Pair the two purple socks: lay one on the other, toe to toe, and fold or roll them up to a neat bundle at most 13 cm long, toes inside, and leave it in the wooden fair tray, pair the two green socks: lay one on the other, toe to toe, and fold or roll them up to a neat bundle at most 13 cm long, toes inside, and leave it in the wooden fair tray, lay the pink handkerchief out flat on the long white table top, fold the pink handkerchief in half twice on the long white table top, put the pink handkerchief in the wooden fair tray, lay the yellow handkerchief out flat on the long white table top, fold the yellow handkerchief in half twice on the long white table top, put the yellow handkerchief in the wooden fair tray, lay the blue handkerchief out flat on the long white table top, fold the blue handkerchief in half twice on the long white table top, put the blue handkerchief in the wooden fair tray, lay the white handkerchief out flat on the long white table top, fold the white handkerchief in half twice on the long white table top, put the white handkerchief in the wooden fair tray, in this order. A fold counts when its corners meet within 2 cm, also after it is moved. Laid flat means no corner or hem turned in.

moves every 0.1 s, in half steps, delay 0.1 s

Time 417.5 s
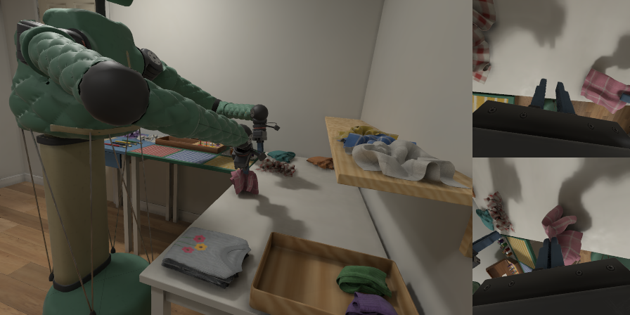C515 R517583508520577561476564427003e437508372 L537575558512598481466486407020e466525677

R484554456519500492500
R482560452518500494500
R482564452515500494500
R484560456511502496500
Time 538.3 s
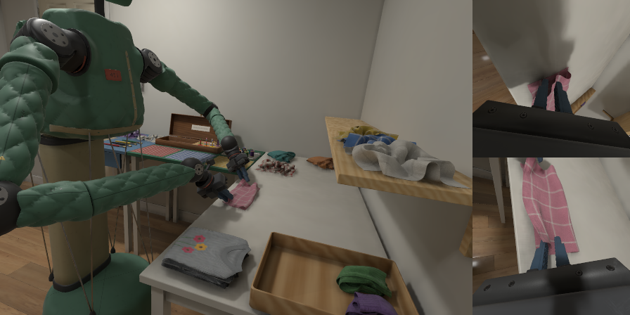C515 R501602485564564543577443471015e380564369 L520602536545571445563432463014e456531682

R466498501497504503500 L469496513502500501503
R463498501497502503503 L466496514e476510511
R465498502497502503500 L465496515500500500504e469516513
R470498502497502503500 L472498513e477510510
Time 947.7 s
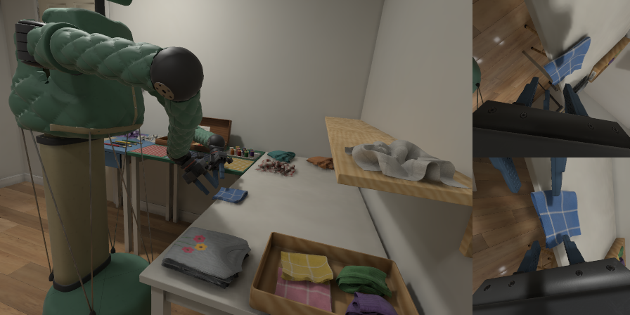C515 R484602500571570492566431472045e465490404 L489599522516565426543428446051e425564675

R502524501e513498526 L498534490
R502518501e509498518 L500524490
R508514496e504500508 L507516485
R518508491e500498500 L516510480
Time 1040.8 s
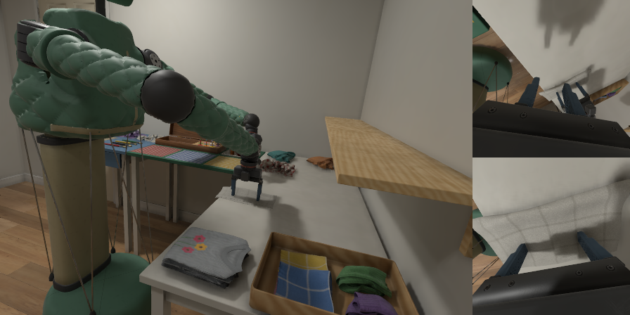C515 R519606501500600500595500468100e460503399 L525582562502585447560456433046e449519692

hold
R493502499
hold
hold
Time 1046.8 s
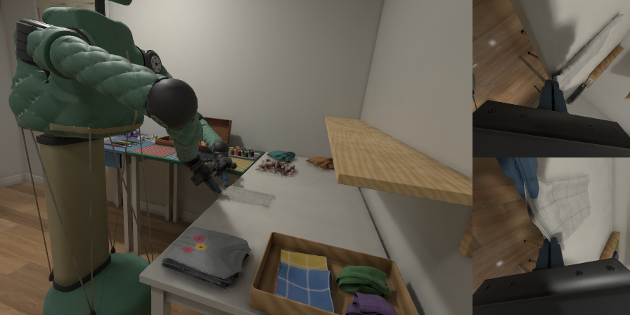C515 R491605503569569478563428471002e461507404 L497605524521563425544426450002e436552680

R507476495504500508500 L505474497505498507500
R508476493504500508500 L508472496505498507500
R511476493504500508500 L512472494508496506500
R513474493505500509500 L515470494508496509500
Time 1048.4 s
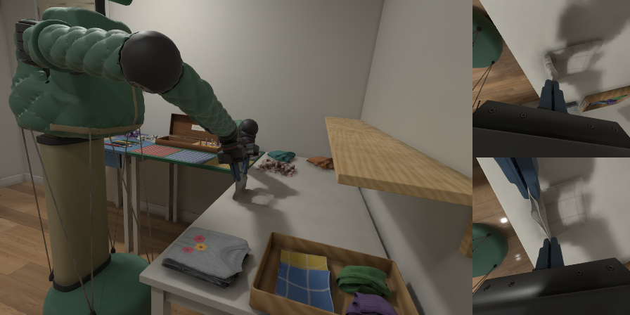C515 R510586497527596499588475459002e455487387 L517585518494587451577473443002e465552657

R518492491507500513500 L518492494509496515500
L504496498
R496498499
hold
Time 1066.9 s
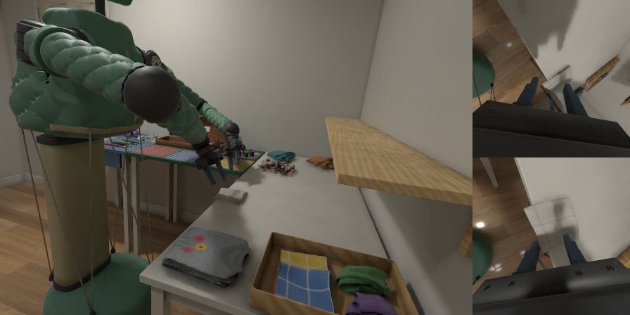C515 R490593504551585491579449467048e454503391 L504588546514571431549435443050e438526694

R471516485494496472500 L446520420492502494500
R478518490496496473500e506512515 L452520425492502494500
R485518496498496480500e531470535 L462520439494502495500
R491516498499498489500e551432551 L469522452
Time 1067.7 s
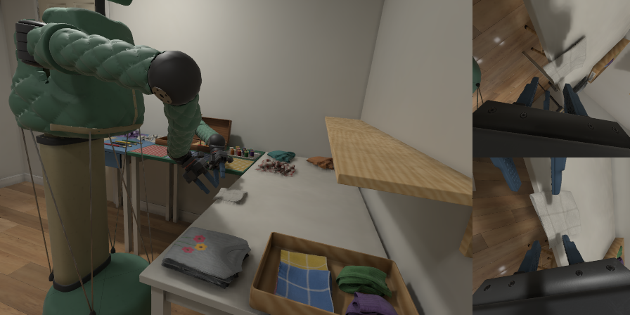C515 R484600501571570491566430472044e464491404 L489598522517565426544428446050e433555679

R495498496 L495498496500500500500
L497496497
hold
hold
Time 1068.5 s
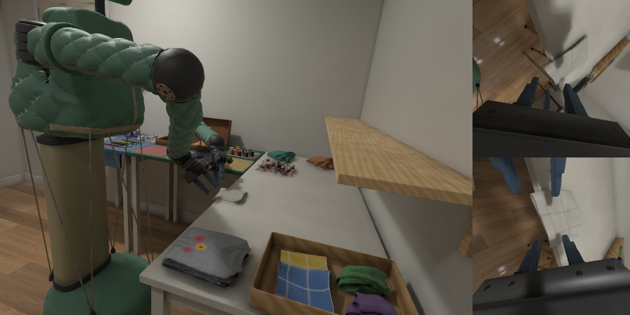C515 R484601501571570491566430472044e465491404 L489598522517565426544428446050e432555679

hold
hold
R498510499500500500503e507496511 L497514495500500500503
R500520500500500500507e512494520 L498530490500500500506
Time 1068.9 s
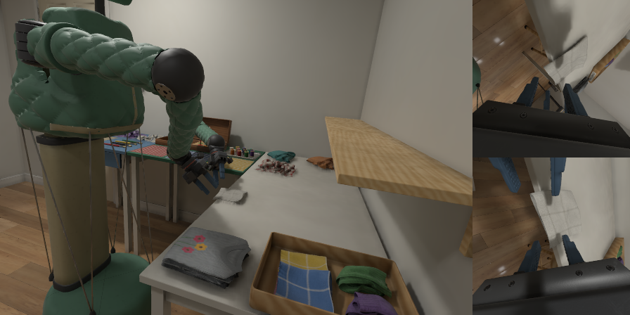C515 R484602501571570491566430472044e465491405 L489599522517565426544428446050e432556679

R503522500e514492524 L497532487
R504518498500498503500e508496519 L500524487
R509514495e502498507 L507516485
R520510491500500500500e502496504 L516510480
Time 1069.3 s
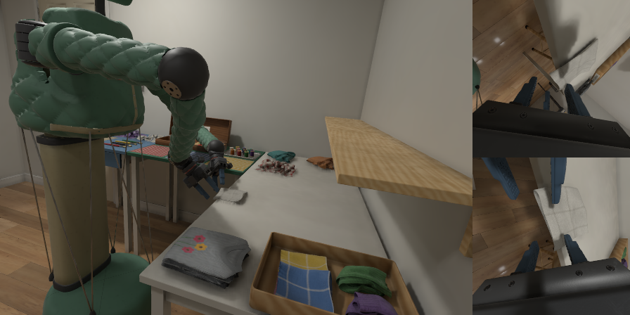C515 R485606501570571491567431473051e467490408 L490605520516565426544428446056e432559677

R528508487 L526506477
R534506486 L533506475e529516470
R533502488 L528502479
R523500490500500500492 L520500485500500500490
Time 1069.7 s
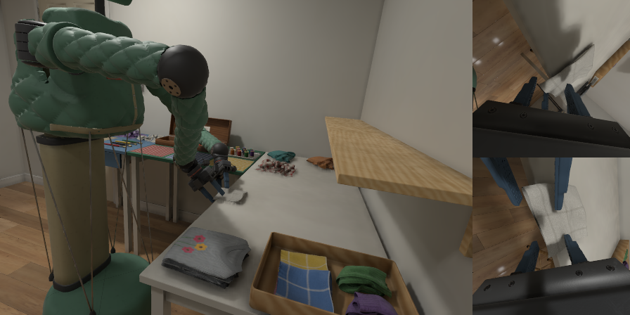C515 R492608498570571491566431473051e467488408 L496607515516565426544428446056e436563670

R509492495 L509494495
R500486500500500500485 L500488500500500500480
R494480501 L493484505
R494478501500500500494 L497476503500500497492
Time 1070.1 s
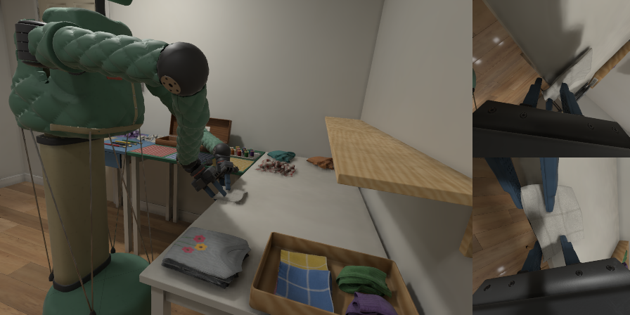C515 R494607498570571491567431473036e466487407 L497607515516565426545428446036e437563670

R493480502 L496480505
R493484502500500500492e503488503 L496480505498500499493
R490488502e503492505 L495484506
R490490502501500498489e502496501 L496488505500500497488
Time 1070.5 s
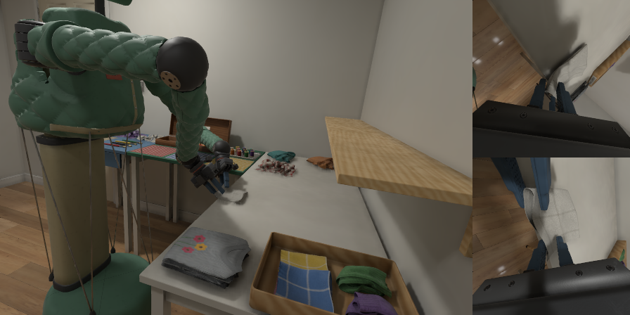C515 R493603498570571491567431473022e466484407 L497603516516565426544428447023e437561672

R487496503 L491498505
R486504502500500500489 L489504507500500500494
R487506503 L489506507500500500494
R490506502 L492506507
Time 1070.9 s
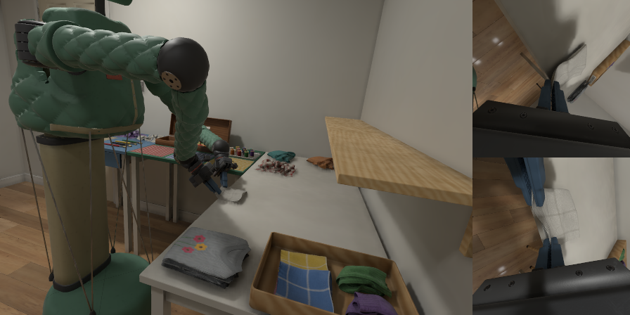C515 R491603499570571492567431472003e467485407 L495604517516565426544428447005e435560673

hold
R496502499
L497500500502500501490
hold
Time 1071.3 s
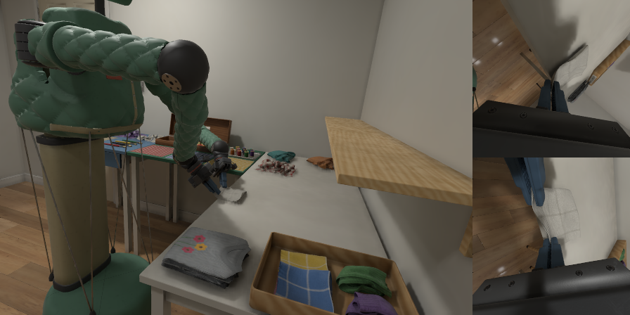C515 R490604499571570492566430473003e467486408 L495604518516564425543427447004e435560674

hold
hold
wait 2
R498496496 L500496500
R501488496 L501490498504498501500
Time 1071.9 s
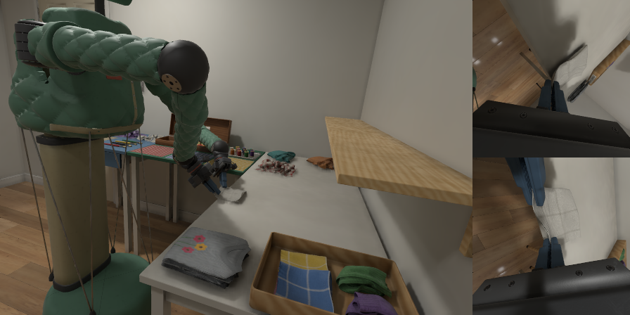C515 R490604499571570491566430473003e467486408 L495604518516564425543427447004e435560674

R504480495 L505482497
R508474493 L509474495504498501500
R516464490e498464493 L518464491505498504500e533494485
R524456486 L524458489505500504500
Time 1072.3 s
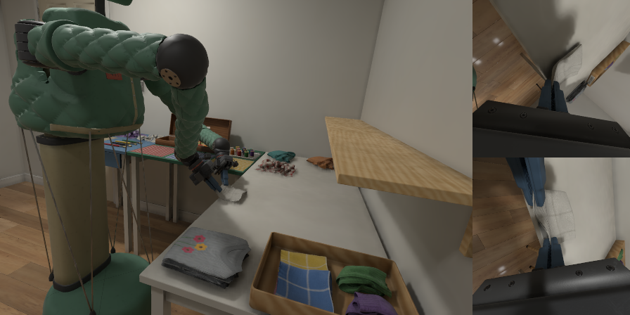C515 R492600499570571492567431472003e466483406 L497600517517566427545429446004e436561673

R534450484500502503500 L535452485503500503500
R542446480 L543446481504500501500
R546442475e488440480 L545442480506500502500
R544442474e487442482 L544442477505500504500
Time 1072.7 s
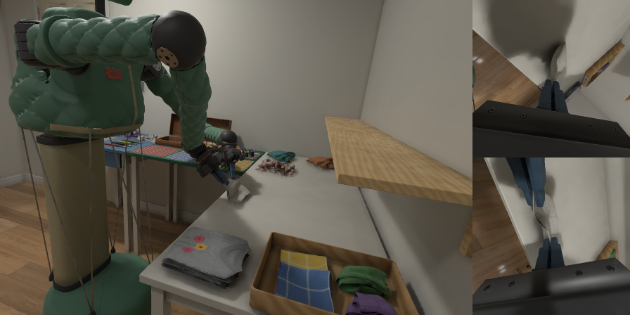C515 R501589495569572491568432472003e464470401 L506589513515569429546432444004e447560667

R544442471502498501500e482438475 L543442473505498504500
R540442466503496503500e466468450 L539442467504496501500
R536442455502496504500e454482430 L534442458504494501500
R534442442500496503500e450480429 L531442445504494501500
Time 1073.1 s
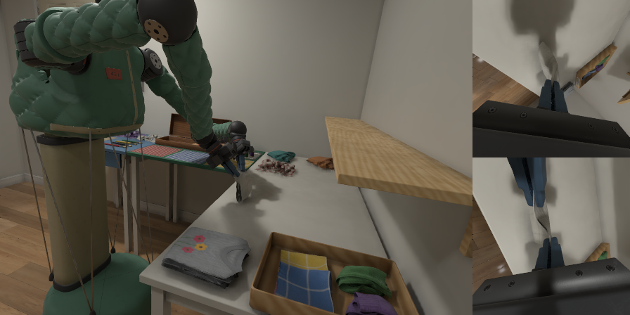C515 R509579489568573493569433472003e460462396 L514579507515570431548434443004e455559660

R531442435502496501500e442488422 L531442440504494501500
R530450434503496503500e443490428 L527450437504494501500
R528460433503496503500e443498434 L525460438504494501500
R528468433502496501500e445510438 L525470438504494501500
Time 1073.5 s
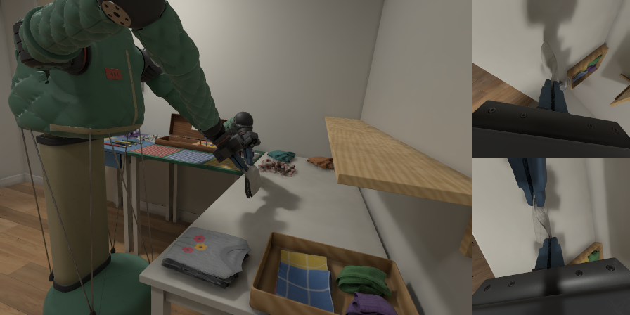C515 R516568476566575497571435473003e448458380 L521568494517572433552436443004e465562646

R526480433502496501500e447520442 L523480436502494501500
R526486433500496500500e455512454 L525486438
R523490434e454524452 L520490437501496498500
R521490429498498499500e452528454 L520490434501496498500
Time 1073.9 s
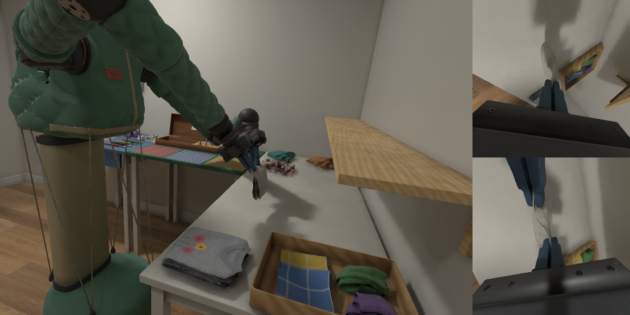C515 R523564461566575499573436475003e434460365 L527564479519573434554437445004e475565627

R518492427500498500500e458512463 L517492431
R518492427500496500500e464494474 L517492431500496500500
R517492429e464502474 L516494433
R518492427498498499500e455524464 L514494432500496500500
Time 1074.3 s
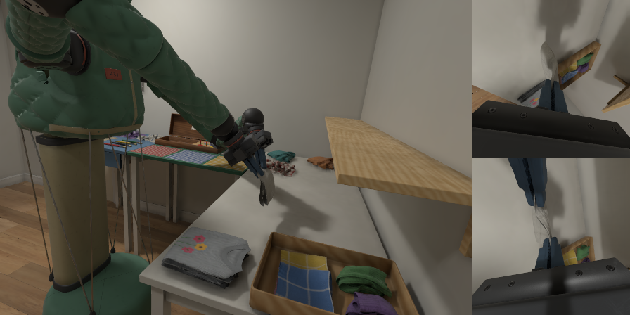C515 R527563446566575501573436477003e424461357 L531563464520573435555437446004e480566612

R515494427500498500500e460524470 L514494432501496498500
R515494427500498500500 L512494430501496498500
R516494426500496500500 L515496430
R518494427 L515494430500496500500e515490424
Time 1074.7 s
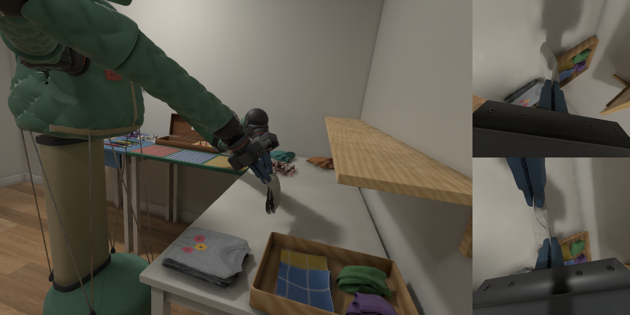C515 R531562430566575503574436478003e414462350 L534562449522573436556437447004e484566596

R517496431497498500500e477516484 L516496433
R517494431497498500500e477522484 L516496436500496500500
R516498433e485512490 L515500437
R518496433500498500500e493496497 L516498436498496499500
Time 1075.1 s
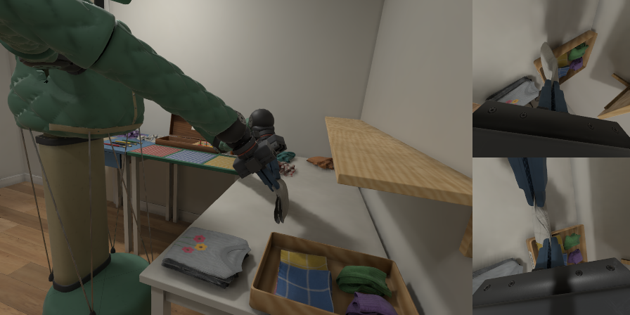C515 R535562416566575504574436480003e407464346 L537562434523573436558437448004e486563582

R520498434498496499500e497492500 L519498438
R520496437e493504497 L519500441500496500500
R520496437e495518496 L521500439
R519500438500498500500e503516500 L519500441501496498500
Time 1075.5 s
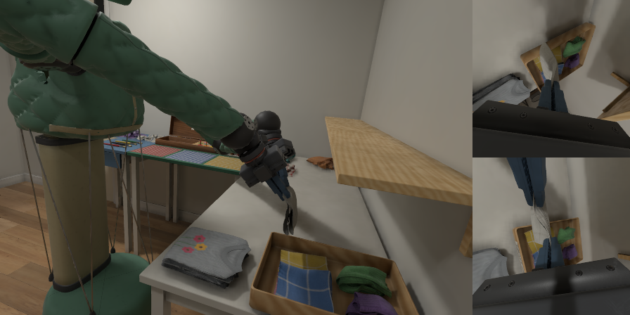C515 R539562403566575505575436481003e404463345 L541562422524573436559437449004e487563572

R521500439 L518502443
R521500439 L520504444
R522500441498498499500e510518503 L521504445500498500500
R520502447e509526502 L519504448500496500500
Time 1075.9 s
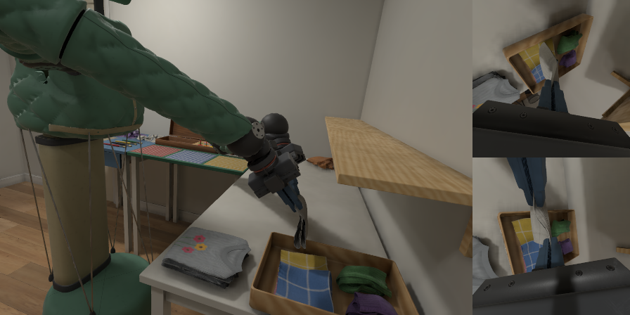C515 R544563388566575506575436483003e402465344 L546563407525573437559437450004e488558556

R512500466e512516504 L512500469
R502498488499500502500e515506507
hold
R498496506
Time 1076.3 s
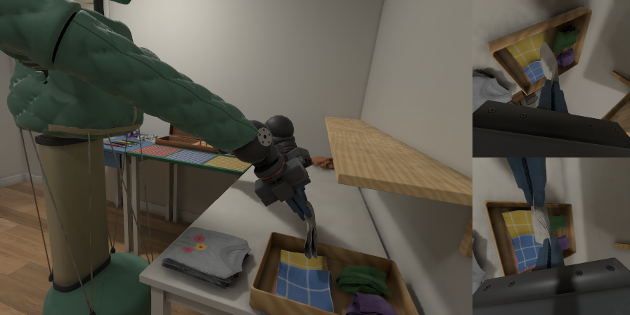C515 R546564384566575507575436483003e401466343 L548563402526573437560436451004e488556551

hold
hold
hold
hold
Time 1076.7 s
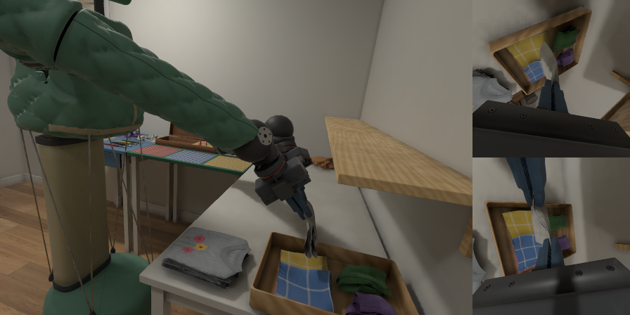C515 R546563384565575507575436483003e401466343 L548563403526573437560436451004e488556551

L498500506
hold
hold
hold
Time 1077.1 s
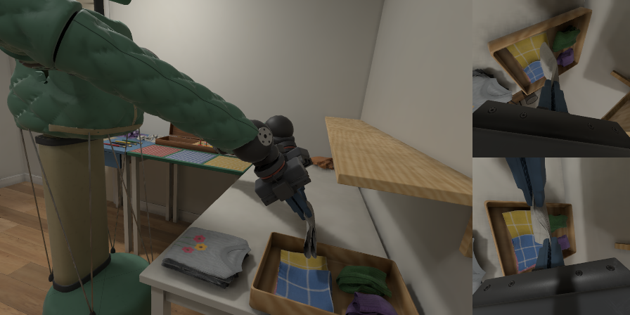C515 R546564384565575507575436483003e401466343 L548563402526573437560436451004e488556551

hold
hold
hold
R510502500498500496500 L512504502498498496500
R522506498498500493500 L524508499495496493500
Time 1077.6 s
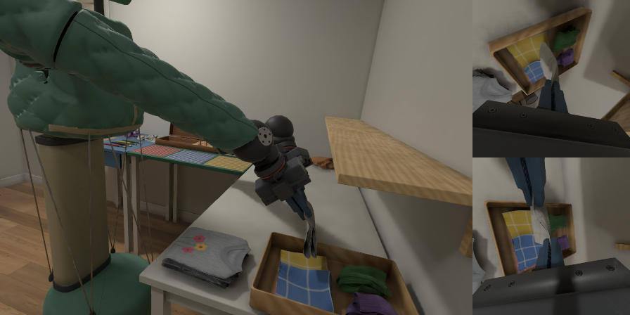C515 R547564384566575507575436483003e402467344 L548563402526573437559436451004e488556551

R527508496498500490500 L530512498495496491500
R527508496496500489500 L529512495493496489500
R525510494496502489500 L527512496493496489500
R525510494498502490500 L525512497492496491500
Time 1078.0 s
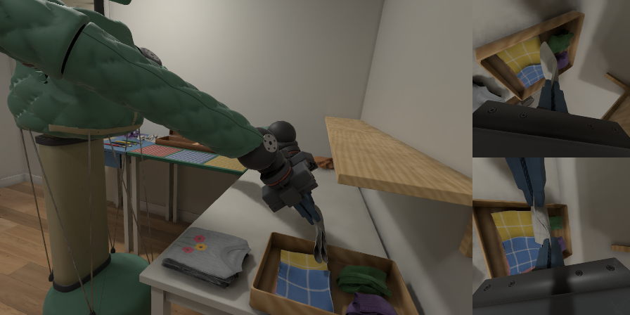C515 R553566382571571505570431485003e404472344 L554566400533568435556430455004e487558550

R524512496 L525514497495498493500
R524512496500500497500e542510521 L525514494
R524514496 L525516494
R521516494 L522516495
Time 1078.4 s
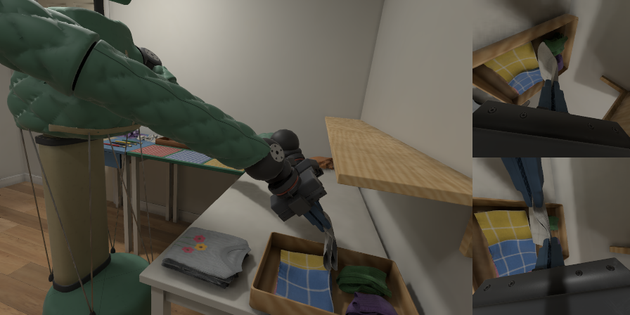C515 R558569380573568505568428484003e407475346 L559569399536565433554427458004e487558549

R515516497 L517520498
R510516498 L511518499
R502518501 L503518503
R496518502 L497518503
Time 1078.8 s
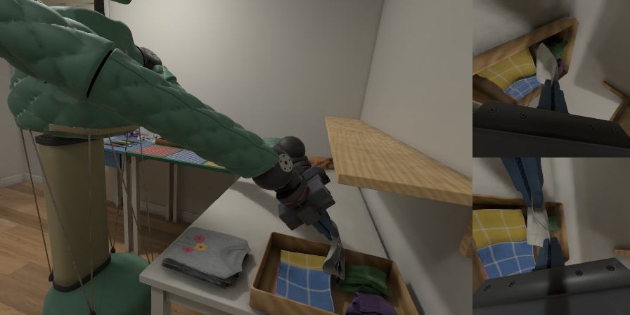C515 R562573379573568505568428484003e411477348 L563574397536565433554427458004e486557547

R493516505 L493520505
R491518505 L492520507
R485522506499500504500 L489522507503500503500
R482524506501500508500e530496517 L485524509505500507500
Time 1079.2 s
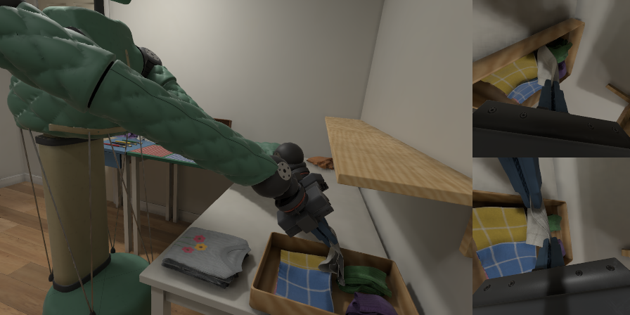C515 R561578379573568505568428485003e411481348 L562579398536565433554427458004e485559547

R481520508501500508500e532484518 L481524508507502508500
R477522510501500508500e530490517 L477526510507502508500
R475520508502500510500e523498513 L477522510507502508500
R475522508503500513500e517506511 L477524510508500509500
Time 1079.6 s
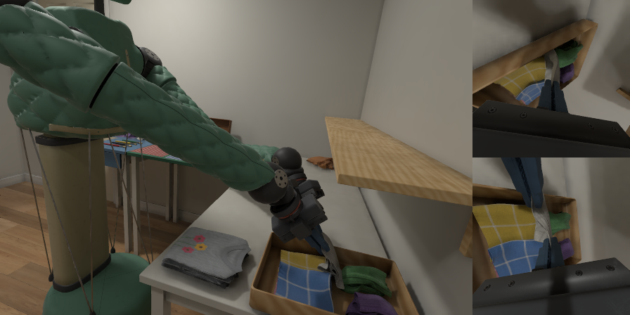C515 R558582380569572506572432484003e413478349 L559584398532569435557431455004e484560547

R478514505501500511500e515508510 L480516509508500509500
R477516507501500511500e515508510 L478518508508500509500
R475516508501500511500e515508510 L478518511508500509500
R477516510501500511500e521510512 L478518511508500509500
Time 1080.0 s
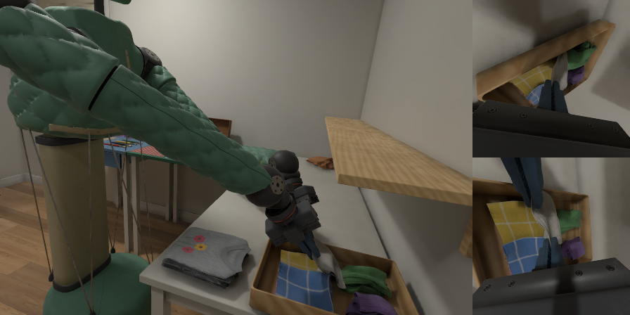C515 R553588381562578507578439483003e413479349 L554590400527574439561438451004e483561547

R478512508502500510500e521506512 L480516509508498509500
R479512506502500510500 L480516509509496508500
R479512506502500507500 L480514509511494506500
R478514508502500507500 L481516511511494506500
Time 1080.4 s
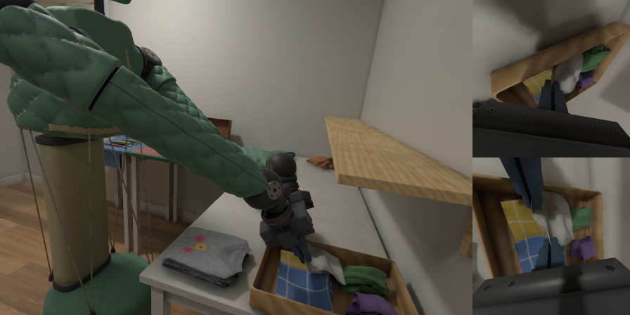C515 R549591382558581509581445482003e413478349 L551593401523578443565443449004e482561546

R479510506502500507500 L482514509508494506500
R481508505502500507500 L482512509508496506500
R483508505502500507500 L484512507509496505500
R485506503501500506500 L487510507507498503500
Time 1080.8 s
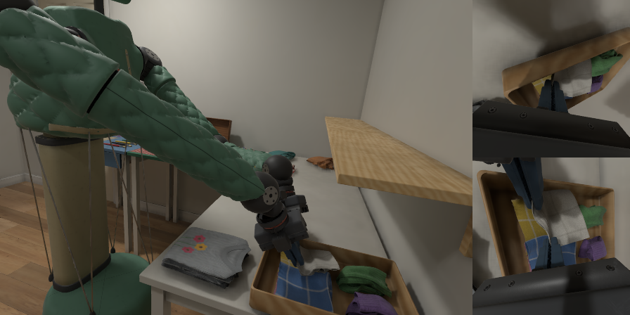C515 R546595384553584511584449481003e413479349 L547597402522582448569449449004e481562545

R485504503501500506500 L487510507506498502500
R487504503501500506500 L487508507506498502500
R492500501
hold
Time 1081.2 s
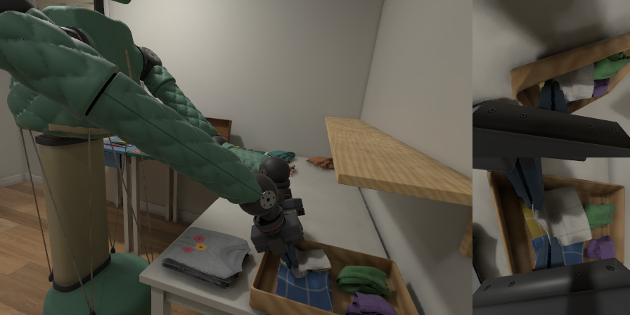C515 R543598384550586513586453481003e413480349 L544599402521585452571453448004e480563545

hold
hold
R497494500497502500500 L499500504
R496494499497502500510 L497502503503500500510
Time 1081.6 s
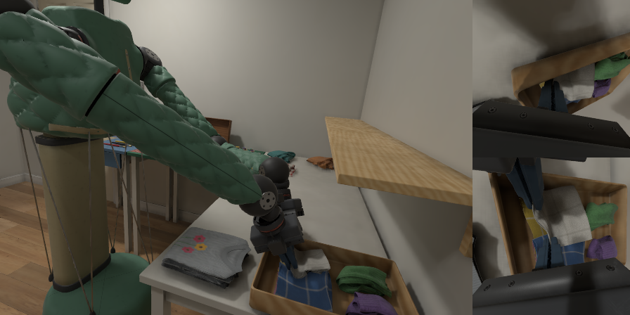C515 R543598384549586512586453481003e413480349 L544599402521585452571453448004e480563544

R494492501497502500506 L496500505504500501506
hold
R496494505500500500500
hold
